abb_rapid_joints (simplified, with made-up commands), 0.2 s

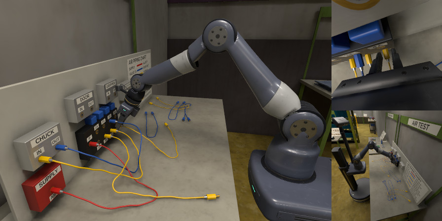R joints 9 52 64 8 35 -15, 721 -90 82, 50 0 -87, 0 -100 0, 26. Torso joints 505. Base. Camera 343 639 458, 21 -91 -37, -97 -22 0
MoveAbsJ [9.4,51.5,64.4,8.3,34.7,-15.0], v10, fine, tool0;
g_MoveTo 26.0;
Set_torso [505.0];
Set_base [0.0,0.0,0.0];

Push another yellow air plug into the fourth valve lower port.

MoveAbsJ [9.3,51.4,64.4,8.2,34.8,-14.9], v10, fine, tool0;
g_MoveTo 30.0;
Set_base [0.1,0.0,0.0];
